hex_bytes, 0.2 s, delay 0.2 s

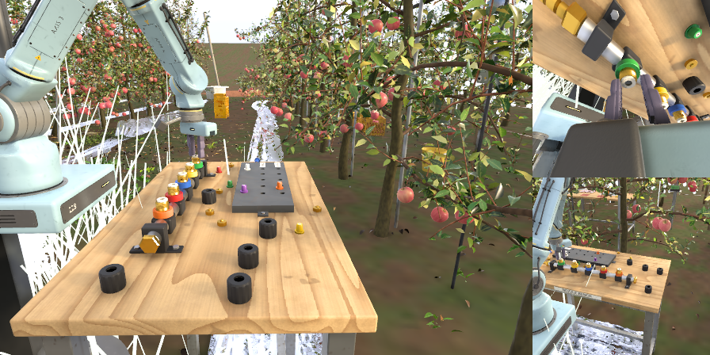R -208 217 936, 0 100 0, 82 0 -57, 25. Camera 1155, 0 30 95, 100 0 0

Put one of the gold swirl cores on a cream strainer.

8037ED7D78008008008CA
